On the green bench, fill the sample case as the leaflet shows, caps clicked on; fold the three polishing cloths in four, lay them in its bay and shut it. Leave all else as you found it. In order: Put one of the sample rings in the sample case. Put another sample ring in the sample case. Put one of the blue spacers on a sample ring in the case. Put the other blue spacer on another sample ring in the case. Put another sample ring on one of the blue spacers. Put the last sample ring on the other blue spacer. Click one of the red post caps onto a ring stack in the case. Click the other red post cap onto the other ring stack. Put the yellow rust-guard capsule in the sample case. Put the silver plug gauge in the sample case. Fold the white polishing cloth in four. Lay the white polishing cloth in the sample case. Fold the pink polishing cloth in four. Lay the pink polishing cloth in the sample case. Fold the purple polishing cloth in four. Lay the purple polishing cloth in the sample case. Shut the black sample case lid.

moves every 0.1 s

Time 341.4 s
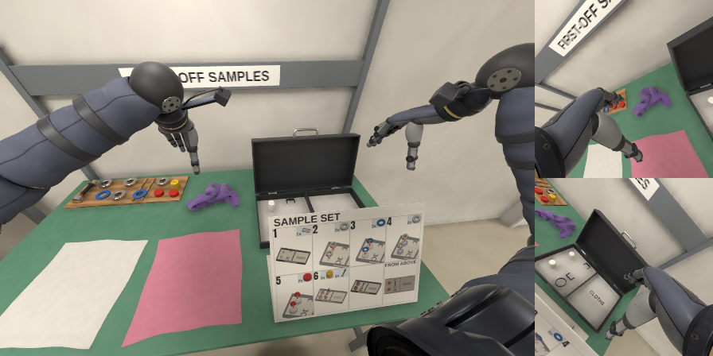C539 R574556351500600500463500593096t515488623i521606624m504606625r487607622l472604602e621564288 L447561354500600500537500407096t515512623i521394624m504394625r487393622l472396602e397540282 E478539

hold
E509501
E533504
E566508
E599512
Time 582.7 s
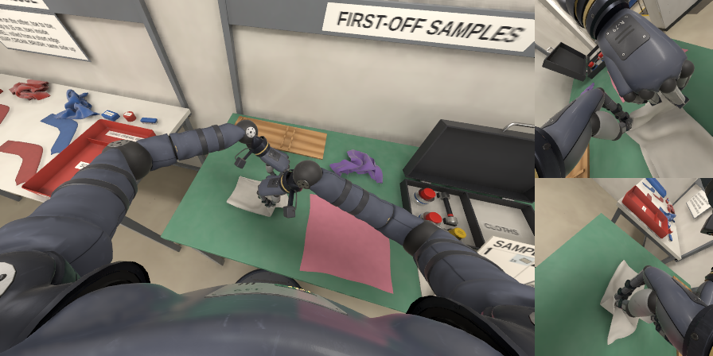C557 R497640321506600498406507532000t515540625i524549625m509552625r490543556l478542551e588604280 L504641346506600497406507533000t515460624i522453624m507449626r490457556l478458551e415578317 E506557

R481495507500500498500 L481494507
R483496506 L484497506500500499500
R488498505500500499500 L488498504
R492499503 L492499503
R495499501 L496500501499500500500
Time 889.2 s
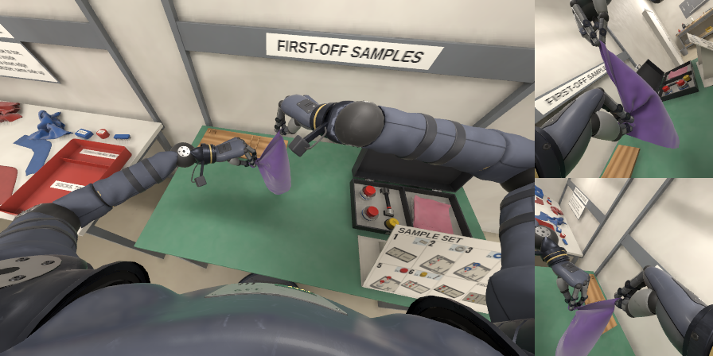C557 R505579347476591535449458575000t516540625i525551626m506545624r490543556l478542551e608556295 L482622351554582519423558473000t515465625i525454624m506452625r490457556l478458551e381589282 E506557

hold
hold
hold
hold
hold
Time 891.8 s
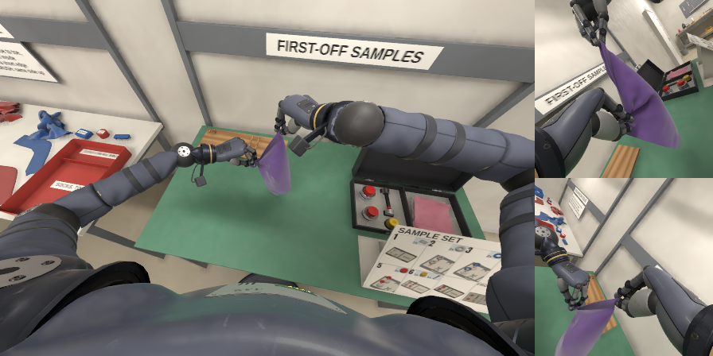C557 R505579347476591535449458575000t516540625i525551626m506545624r490543556l478542551e608556295 L482622351554582519423558473000t515464625i525454624m506452625r490457556l478458551e381589282 E506557

hold
Lt504471487i495509496m499511493
Lt502488495i498496501m500497498r500501504l501502502
Lt500511499i499478502m501480500r500502508l501502506
Lt500521500i499471502m500476501r500502506
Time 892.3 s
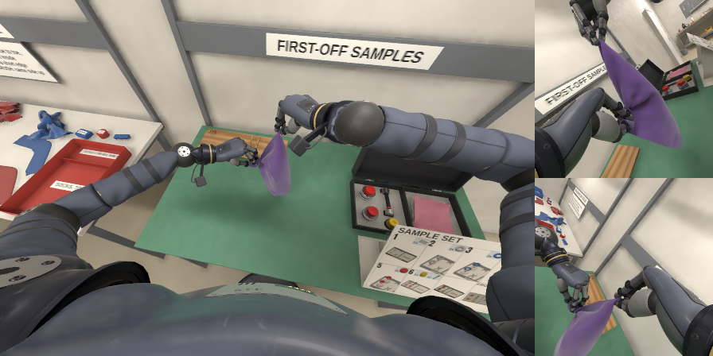C557 R505579347476590535449457575000t516540625i525551626m506545624r490543556l478542551e608556295 L482623351554582519423557473007t515465624i525444627m506441625r490459561l479460555e381589282 E506557

Lt500524500i498472499m500479500l500501504
Lt500514500i499486499m500486500r500500502
Li499494499r500500502l500500502
Lr500500502
Lr500500502
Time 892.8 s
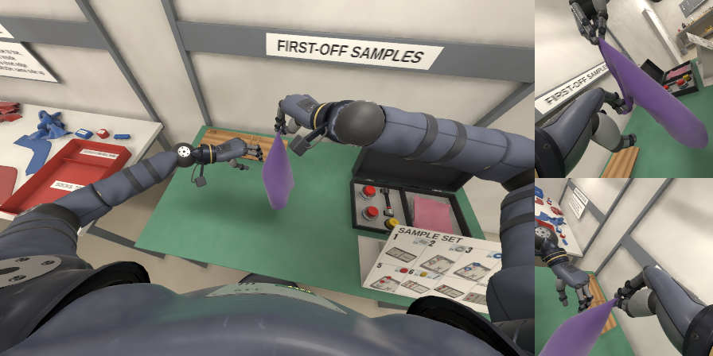C557 R505579347476591535449457575000t516540625i525551626m506545624r490543556l478542551e608556295 L482623351554582519423557473047t515485624i524423625m507422625r490460565l478460558e381589282 E506557

Ll500500501
hold
hold
hold
hold
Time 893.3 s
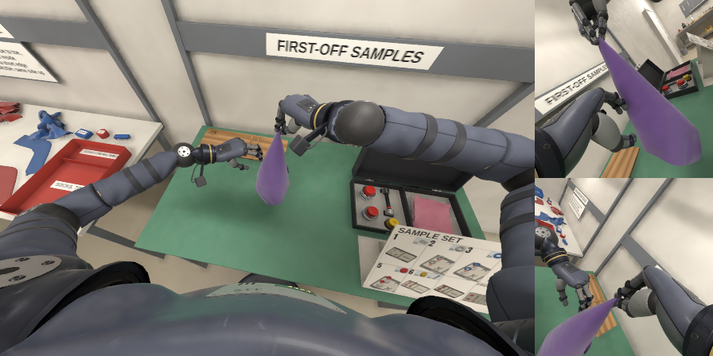C557 R505579347476591535449458575000t516540625i525551626m506545624r490543556l478542551e608556295 L482623351554582519423557473047t515485624i524422625m507422625r490460566l478461559e381588282 E506557

hold
hold
hold
hold
hold
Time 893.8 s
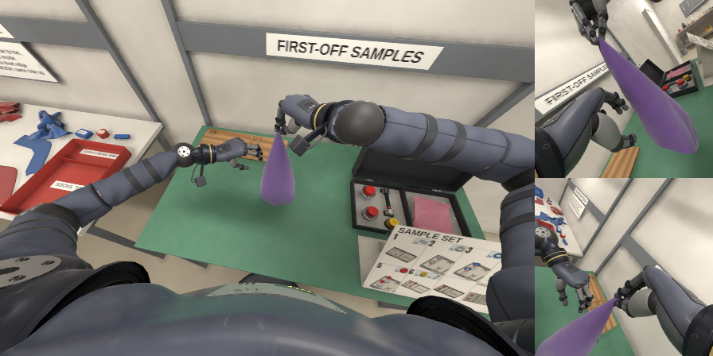C557 R505579347476591535449458575000t516540625i525551626m506545624r490543556l478542551e608556295 L482623351554582519423557473047t515485624i524422625m507422625r490460566l478461559e381588282 E506557

hold
hold
hold
hold
hold
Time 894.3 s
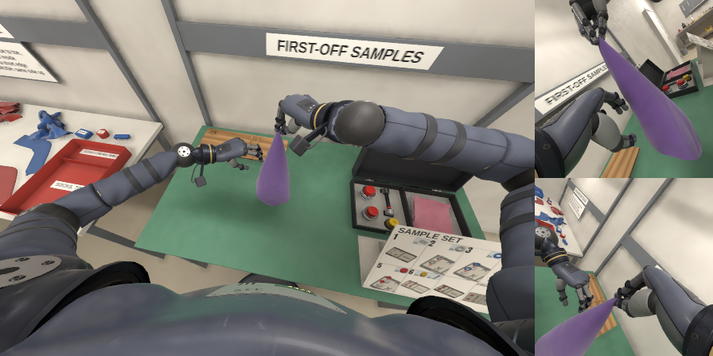C557 R505579347476591535449458575000t516540625i525551626m506545624r490543556l478542551e608556295 L482623351554582519423557473047t515485624i524422625m507422625r490460566l478461559e381588282 E506557

hold
hold
hold
hold
hold
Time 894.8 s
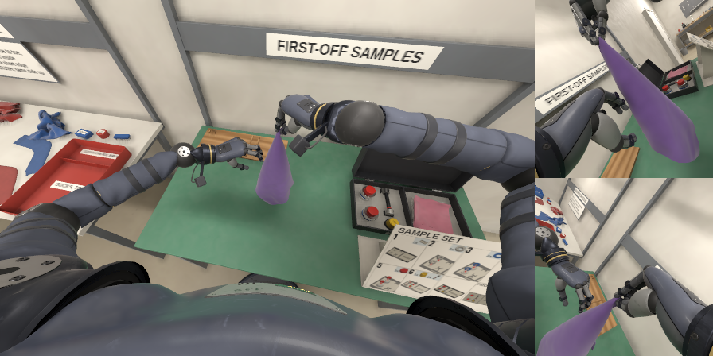C557 R505579347476591535449458575000t516540625i525551626m506545624r490543556l478542551e608556295 L482623351554582519423557473047t515485624i524422625m507422625r490460566l478461559e381588282 E506557

hold
hold
hold
hold
hold
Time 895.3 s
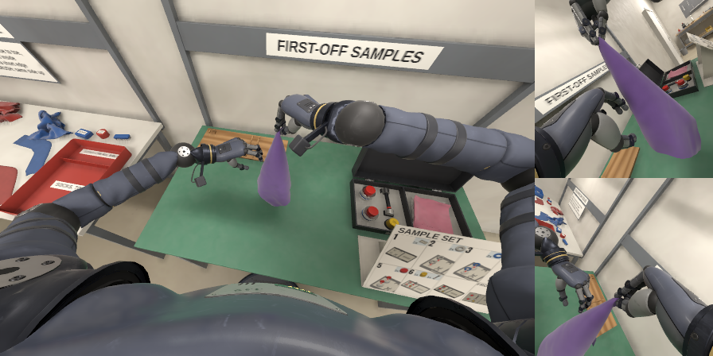C557 R505579347476591535449458575000t516540625i525551626m506545624r490543556l478542551e608556295 L482623351554582519423557473047t515485624i524422625m507422625r490460566l478461559e381588282 E506557

hold
hold
hold
hold
hold
